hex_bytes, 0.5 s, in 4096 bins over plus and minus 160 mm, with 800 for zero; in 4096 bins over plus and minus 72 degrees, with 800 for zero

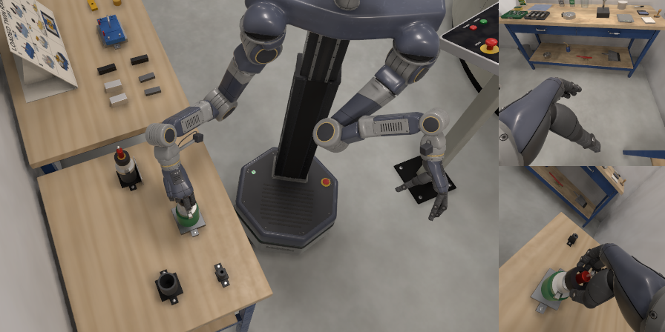R -123 1370 626, 0 100 0, 43 0 -90, 42, tips 15 18 124, 24 74 125, 6 75 125, -10 43 56, -22 42 51. L 541 1213 553, -43 83 -35, -74 -10 66, 96, tips 15 12 123, 21 -106 124, 4 -106 125, -13 -107 122, -28 -104 102. Base. Camera 2366, 5 88 48, 100 -6 0

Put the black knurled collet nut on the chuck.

7FE7FB8F0800800800B808008008008008008008008008008008008008008008007FE7FC7FF800800800000800800800800800800800800800800800800800800800800800800
